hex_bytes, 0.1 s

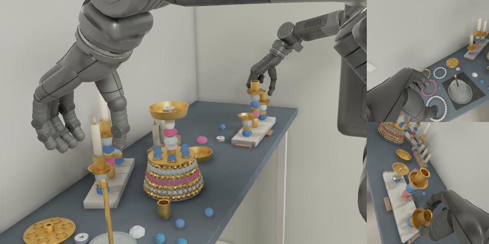R 263 399 1475, 0 100 0, -98 0 -20, 36, tips 15 21 125, 24 72 125, 7 72 126, -10 40 66, -21 39 60. L -118 181 500, 8 98 18, 91 1 -41, 47, tips 15 -16 124, 21 -78 126, 4 -78 125, -12 -78 122, -27 -80 109. Base. Camera 518, -2 32 95, 100 5 0

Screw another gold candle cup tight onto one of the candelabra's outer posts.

7FF7F88107FC8105A5A258008008008008008008008008008008008008008008008057FC80080080080080E800800800800800800800800800800800800800800800800800800
